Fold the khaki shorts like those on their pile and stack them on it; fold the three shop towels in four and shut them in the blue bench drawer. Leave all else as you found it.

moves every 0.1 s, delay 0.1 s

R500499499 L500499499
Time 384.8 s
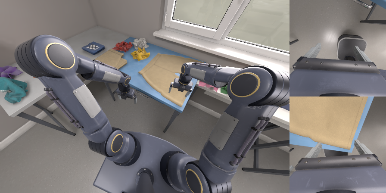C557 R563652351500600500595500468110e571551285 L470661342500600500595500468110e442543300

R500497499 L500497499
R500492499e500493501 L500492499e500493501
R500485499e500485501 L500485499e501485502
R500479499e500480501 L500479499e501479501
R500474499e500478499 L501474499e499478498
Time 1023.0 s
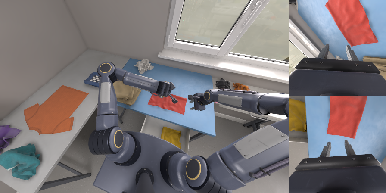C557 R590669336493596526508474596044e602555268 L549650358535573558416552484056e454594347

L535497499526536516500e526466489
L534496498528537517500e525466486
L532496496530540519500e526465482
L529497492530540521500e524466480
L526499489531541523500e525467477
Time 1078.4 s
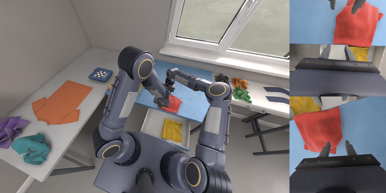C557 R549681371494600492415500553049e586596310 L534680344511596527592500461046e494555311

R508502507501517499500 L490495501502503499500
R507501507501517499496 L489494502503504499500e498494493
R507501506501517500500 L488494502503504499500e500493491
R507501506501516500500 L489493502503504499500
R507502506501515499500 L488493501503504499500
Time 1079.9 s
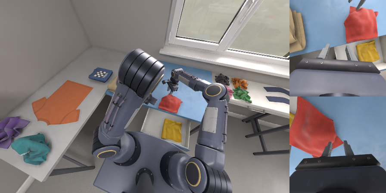C557 R559688380496600499476500597035e585600312 L514669349529588538579500439052e499547292

R504507502501509498500 L481489504505507496500
R503508502501508499500 L480489504505507496500
R503509502501507499500 L480489504505507496500
R503509501500507498500 L480488505505508495500
R503508501500506498500 L480488504505508495500
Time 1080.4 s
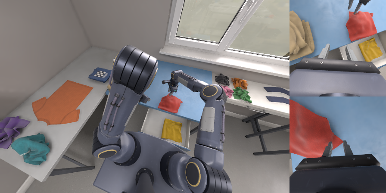C557 R561692382499600500491500600035e583602313 L503663352542581541570500428052e493546295

R501505500500504499500 L487492502
hold
hold
R501499499
hold
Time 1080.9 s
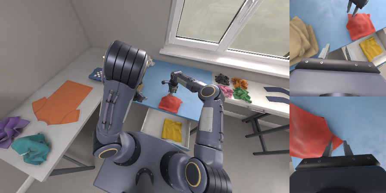C557 R562694382500600500495500600035e583603313 L500661352545579541567500426052e490545297

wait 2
R499503500
R499506500
R500507500
R500506500
R500505499
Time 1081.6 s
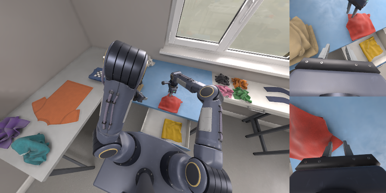C557 R562696382500600500494500600035e582605314 L500661352545579541567500426052e490545297

R500504499
R500503499
R500503499
R500501499500500500497
R500501499500500500509
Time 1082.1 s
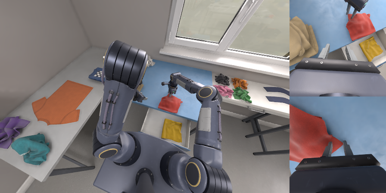C557 R562698382500600500495500600035e582606314 L500661353545579541567500426052e490545297

hold
hold
hold
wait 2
R500501499501500500496
hold
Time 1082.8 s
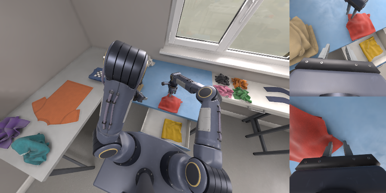C557 R562698382500600500495500600034e582606314 L500661353545579541567500426052e490545297

hold
hold
hold
hold
R499501499500500500496
hold
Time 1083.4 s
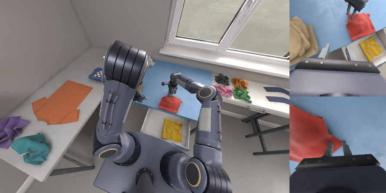C557 R562698382500600500495500600026e582606314 L500661353545579541567500426052e490545297

hold
hold
R500501499501500500496
hold
hold
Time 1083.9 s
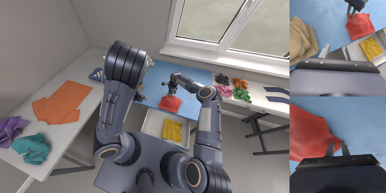C557 R562698382499600500495500600023e582606314 L500661353545579541567500426052e490545297

hold
R500501499500500500496
hold
hold
hold
R500501499501500499496
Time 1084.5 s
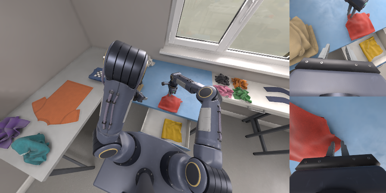C557 R562698382499600500495500600019e582606314 L500661353545579541567500426052e490545297

hold
R499501499500500500500
hold
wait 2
R500501499501500500492
R500501500501500500492
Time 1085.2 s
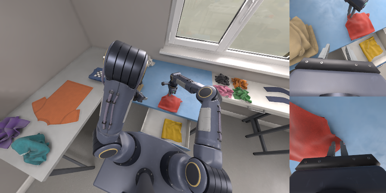C557 R562698382500600500495500600015e582606314 L500661353545579541567500426052e490545297

R500501499500500500492
hold
hold
R499501499500500500495
hold
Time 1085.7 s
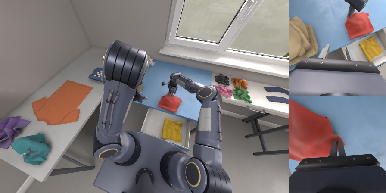C557 R562698382500600500495500600004e582606314 L500661353545579541567500426052e490545297

hold
hold
hold
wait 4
R500497499
R500494499
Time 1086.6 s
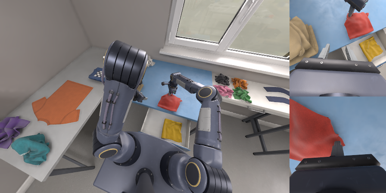C557 R562698382500600500495500600000e582606314 L500661353545579541567500426052e490545297

R500492500
R499493499501500500510
R500495499
R501497500499500500519
R501498502
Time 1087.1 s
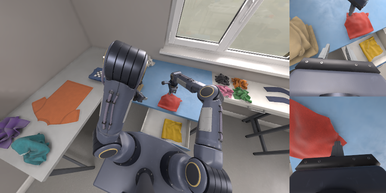C557 R562695382500600500495500600006e582605314 L500661352545579541567500426052e490545297

R500499502498500500515
R502499502498500499500
R502499503497500499510
R502499504497500500500
R502499504497500500500
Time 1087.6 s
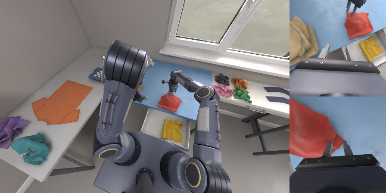C557 R563695384500600496495504600038e579608315 L500661352545579541567500426052e490545297

R502499502
hold
hold
R499502502500500500497
R498504505501500500495
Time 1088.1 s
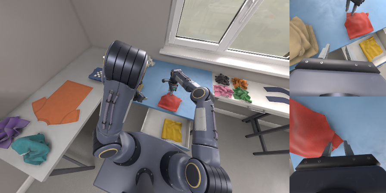C557 R563695386500600494495506600038e576612316 L500661352545579541567500426052e490545297

R497504504
R498503503
R499504501
R500504500
R500503499
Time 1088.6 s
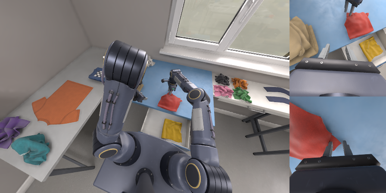C557 R562698388500600494495506600033e573615317 L500661352545579541567500426052e490545297

R500503499
hold
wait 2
R500501498500500500497
R500501498500500500494
hold
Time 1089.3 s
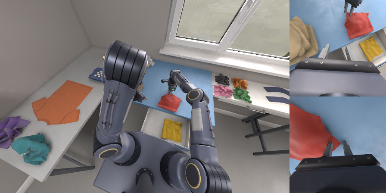C557 R562699388500600494495506600033e573616317 L500661353545579541567500426052e490545297

R500501497499500500500
R500501498499500500497
R500501498499500500494
R500501498
R500501498499500500497
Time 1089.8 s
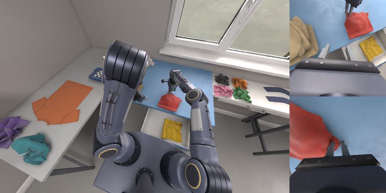C557 R563699388500600493495507600021e572617317 L500661353545579541567500426052e490545297

R500501498
R499501498499500500497
R499501497499500500500
R500501497498500500497
hold
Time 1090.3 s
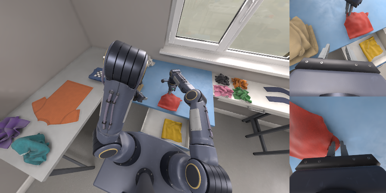C557 R562699387501600491495509599013e570619318 L500661353545579541567500426052e490545297

hold
hold
R499501498500500500494
R499501498500500500494
R500501499500500500495
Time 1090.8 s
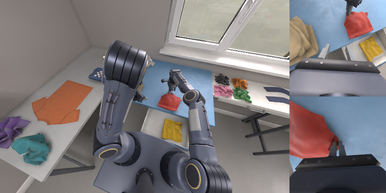C557 R562698387501599489495511599004e570619318 L500661353545579541567500426052e490545297

hold
hold
hold
hold
hold
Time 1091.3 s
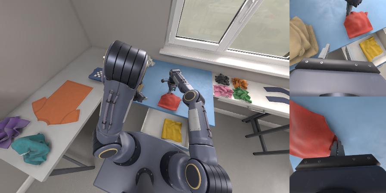C557 R563698387501599489495511599002e569619318 L500661353545579541567500426052e490545297

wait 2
R499497498503500501500
R499493498505500501500
R501490497505500501500
R501489495505500502500
R501488495504500502500e520485493
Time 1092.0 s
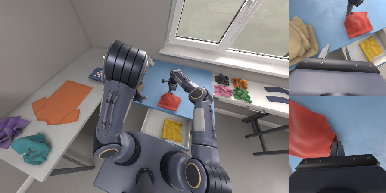C557 R563695386499600496495504600002e577610316 L500661352545579541567500426052e490545297

R501488495503500502500e516489494
R501489494502500502500
R501488493502501502500
R501487493501501502500
R502487492500502503500
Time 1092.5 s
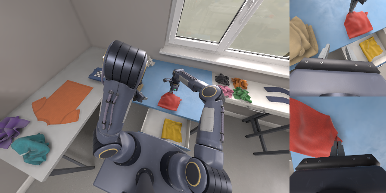C557 R563689383496600500495499600002e585602312 L500661352545579541567500426052e490545297

R502486490499503504500
R503485489500503505500
R504485487500504505500
R504487486500504505500
R503488487500504506500
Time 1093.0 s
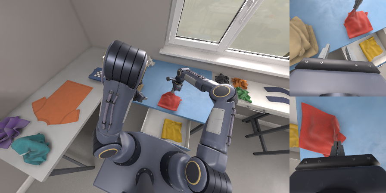C557 R565682378488599501502500600002e593595307 L500661352545579541567500426052e490545297

R503488487500504506500
R503489487500504506500
R503491487500504505500
R504492486500504505500
R504492485501504506500
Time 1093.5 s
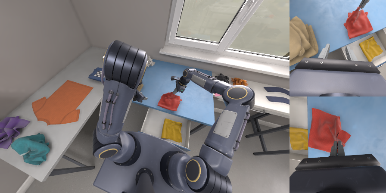C557 R567677371478597502509500600002e601590300 L500661353545579541567500426052e490545297

R504492485501504506500
R504493485501504506500
R504494486501504506500
R503495486500504506500
R502497491500503504500
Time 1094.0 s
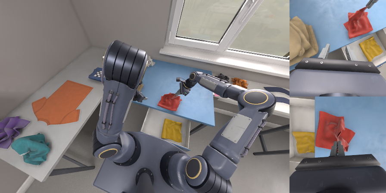C557 R569674364467594506517500599002e610587292 L500661353545579541567500426052e490545297

hold
R499499499
hold
hold
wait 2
L511502511499505501500
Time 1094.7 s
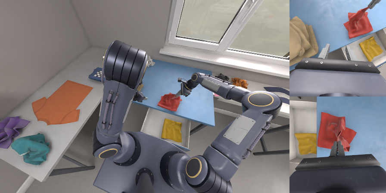C557 R569674363466594506518500598002e611587291 L500661353545579541567500426052e490545297

L524504523498510503496
L528506527497511504500
L528505526497510504493
L527505524498510504500
L527505522498510504500
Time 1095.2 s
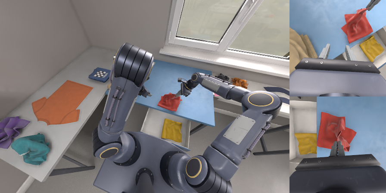C557 R569674363466594506518500598002e611587291 L513664365546584529554500416045e497551304

L526506519498509503500e523520511
L525507518498508503495
L524507516499507504500
L522507514499507504500
L522508511499507503500
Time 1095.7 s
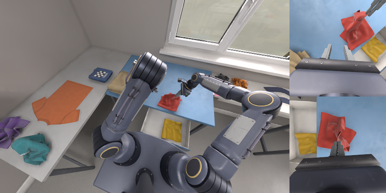C557 R569674363466594506518500598002e611587291 L527668375544588519539500408040e507562308

L521509510499506503500
L521509509499506504500
L521509509498507504497
L521509508498506503500e515524507
L520510508499506503500
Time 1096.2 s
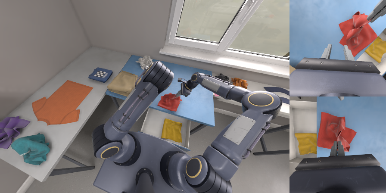C557 R569674363466594506518500598002e611587291 L538673380540591512529500404040e513570311

L520511507499506503500
L519511507499505503500
L519512506499505503500
L518512505499505503500
L518513504498505503500
